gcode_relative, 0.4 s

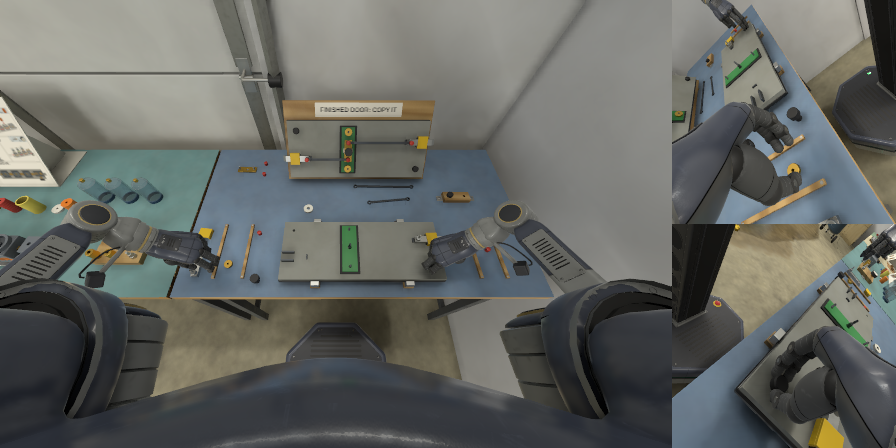R 320 -292 51, 0 2 -100, -26 97 2, 13, tips 14 32 124, 24 59 125, 7 61 124, -10 43 56, -22 41 51. L 301 361 107, 0 0 -100, 0 100 0, 32, tips 15 -24 124, 24 -70 125, 6 -70 125, -10 -40 66, -22 -39 60. Base. Head 0 60. Camera 96 2 693, 50 0 -87, 0 -100 0

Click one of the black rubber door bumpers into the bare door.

T1 G91 G1 X0.6 Y-0.3 Z10.9 A0.0 B0.0 C0.0 S0.2
T2 G91 G1 X0.6 Y-0.3 Z-0.1 A0.0 B0.0 C0.0 S31.9
